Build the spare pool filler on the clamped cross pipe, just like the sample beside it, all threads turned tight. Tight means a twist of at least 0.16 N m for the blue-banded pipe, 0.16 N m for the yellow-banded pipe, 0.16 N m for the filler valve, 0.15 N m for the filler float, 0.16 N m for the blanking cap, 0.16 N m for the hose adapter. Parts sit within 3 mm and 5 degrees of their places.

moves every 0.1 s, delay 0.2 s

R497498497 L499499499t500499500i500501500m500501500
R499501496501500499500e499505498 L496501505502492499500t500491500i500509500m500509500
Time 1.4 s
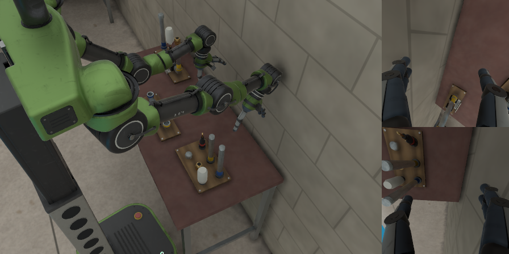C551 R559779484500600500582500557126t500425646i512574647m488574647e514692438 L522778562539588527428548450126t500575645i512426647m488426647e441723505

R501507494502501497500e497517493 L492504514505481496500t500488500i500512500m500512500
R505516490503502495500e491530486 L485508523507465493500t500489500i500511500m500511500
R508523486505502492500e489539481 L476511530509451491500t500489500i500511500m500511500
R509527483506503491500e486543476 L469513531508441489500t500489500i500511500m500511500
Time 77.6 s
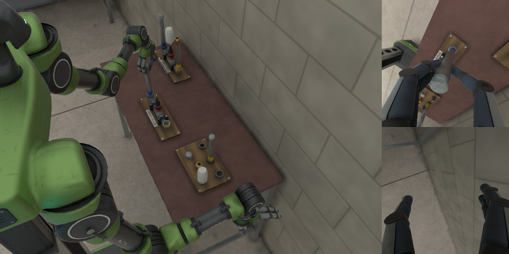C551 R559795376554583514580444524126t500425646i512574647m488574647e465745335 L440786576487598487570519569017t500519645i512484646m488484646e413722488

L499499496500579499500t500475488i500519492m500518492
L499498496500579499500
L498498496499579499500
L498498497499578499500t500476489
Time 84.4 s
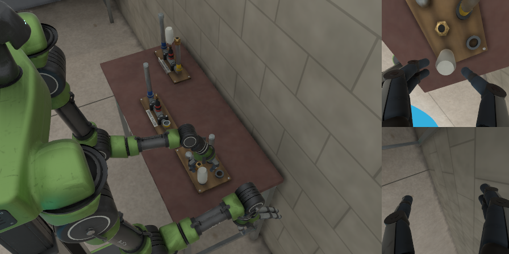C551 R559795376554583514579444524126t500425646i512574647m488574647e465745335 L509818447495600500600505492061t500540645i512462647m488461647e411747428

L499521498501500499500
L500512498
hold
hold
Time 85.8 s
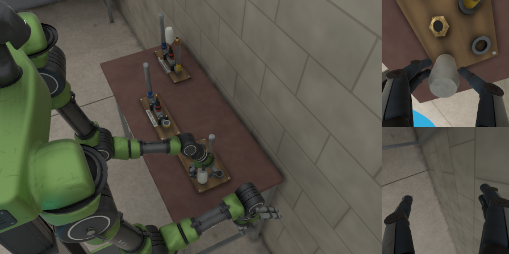C551 R559795376554583514579444524126t500425646i512574647m488574647e465745335 L509828447496600501600504492049t500533645i512468647m488467647e413746429

Lt500495500i500505500m500505500
Lt500495500i500505500m500506500
Lt500499500i500501500m500501500
Lt500496499i500504499m500504499
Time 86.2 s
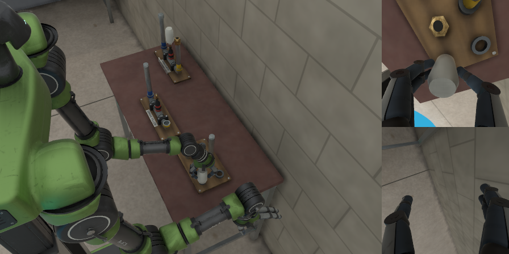C551 R559795376554583514579444524126t500425646i512574647m488574647e465745335 L509828447496600501600504492039t500529646i512472647m488473647e413746429

Lt500491497i500507498m500506498
Lt500488497i500509498m500509498
Lt500489497m500508498
Li500509498m500509498
hold
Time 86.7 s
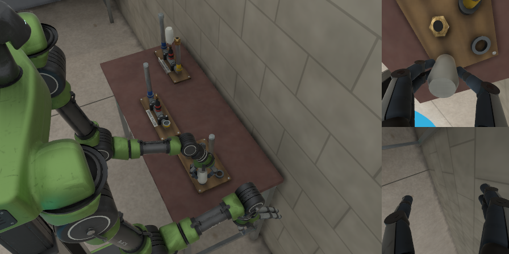C551 R559795376554583514579444524126t500425646i512574647m488574647e465745335 L509828447496600501600504492037t500527645i512473647m488473647e413746429

hold
R500498499 L500497499
R500491499e500491500 L500491499e501491501
R500481499e500482500 L500481499e501482500
R499472499e500474500 L500472499e500474500
R499468498e500472500 L499467499e499472500
R499468498e500472500 L499467499e499472500
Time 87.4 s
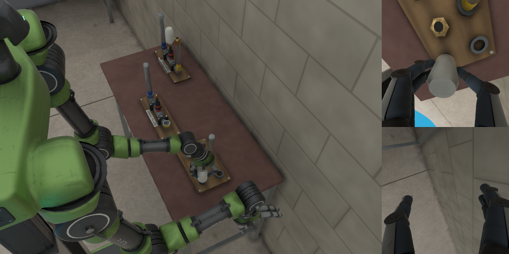C551 R559790376554583514579444524126t500425646i512574647m488574647e465741335 L509823447496600501600504492037t500527645i512473647m488473647e413742429

R499472498e500472500 L499471499e500472500
R499480499e500474500 L500480499e502474501
hold
hold
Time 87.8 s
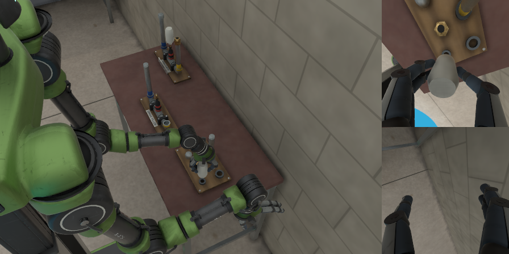C551 R559781376554583514579444524126t500425646i512574647m488574647e465732335 L509814447496600501600504492037t500527645i512473647m488473647e413733429

hold
hold
L489494510500496500500
L477490523500492500500
L461485539500486500500
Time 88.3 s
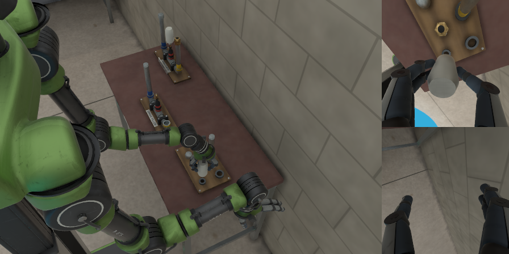C551 R559780376554583514580444524126t500425646i512574647m488574647e465730335 L509813447496600501600504492037t500527645i512473647m488473647e413731429

L451481550500482500500
L446479558500478501500
R500500498 L446478562500476501500
L449477565500475501500
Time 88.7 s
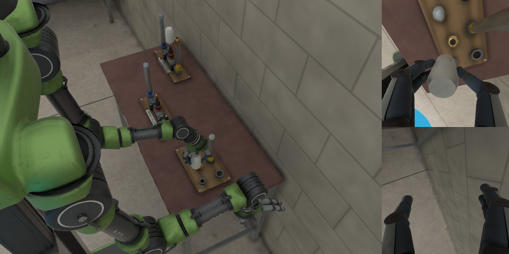C551 R559780376554583514579444524126t500425646i512574647m488574647e465730335 L497808459496600500600504507037t500527645i512473647m488473647e402733427

L451477567500474501500
L455476570501474501500
L457477572501474501500
L460477574501475501500
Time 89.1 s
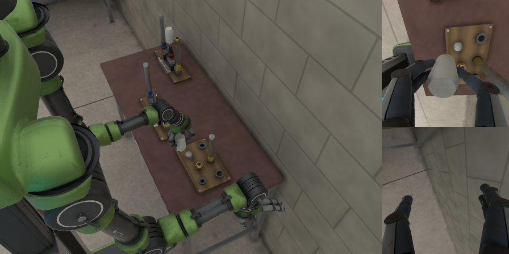C551 R559780376554583514579444524126t500425646i512574647m488574647e465730335 L481801480496600497594504534037t500527645i512473647m488473647e397733425

L463477576501476501500
L467476578501477500500
L470476579501479501500
L471476579501480501500
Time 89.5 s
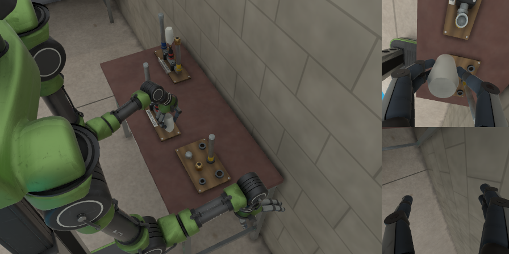C551 R559780376554583514579444524126t500425646i512574647m488574647e465730335 L468794504497600497581505558037t500527645i512473647m488473647e401733431

L472477579501482501500
L473478576501483500500
L475481572501485500500
L479488558500488500500
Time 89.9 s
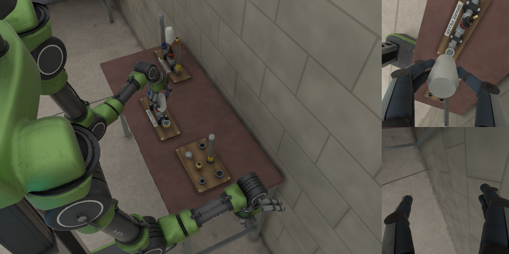C551 R559780376554583514579444524126t500425646i512574647m488574647e465730335 L459787530497600496566505575037t500527645i512473647m488473647e407730445

L484496542500491501500
L490500523
L495501510
L498499502501499500500
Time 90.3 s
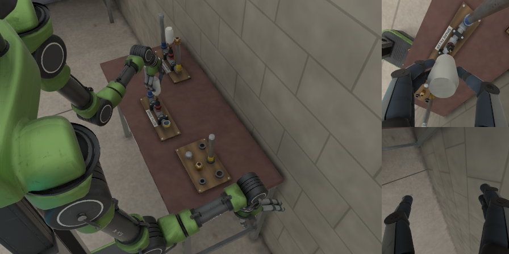C551 R559780376554583514579444524126t500425646i512574647m488574647e465730335 L453784548498600495556505583037t500527645i512473647m488473647e410726457

L500499499
hold
L500499499501500500500
hold
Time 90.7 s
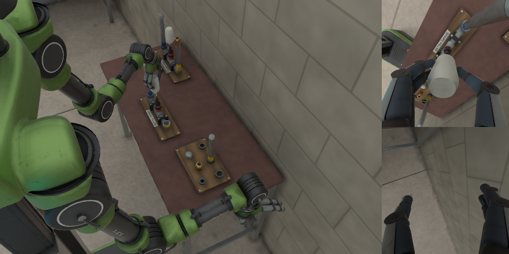C551 R559780376554583514579444524126t500425646i512574647m488574647e465730335 L452784550497600496554505584037t500527645i512473647m488473647e410726458

hold
L500501498
L501503499
L501506499
L500507499
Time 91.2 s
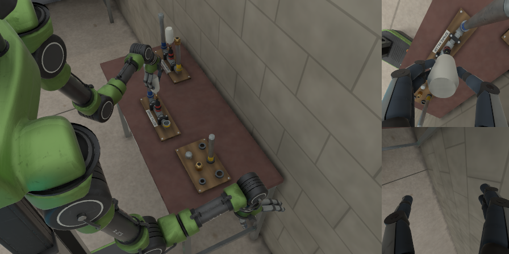C551 R559780376554583514579444524126t500425646i512574647m488574647e465730335 L452785550497600496554505584037t500527645i512473647m488473647e410726457

L500508499
L500507499
L500507499
L499507498
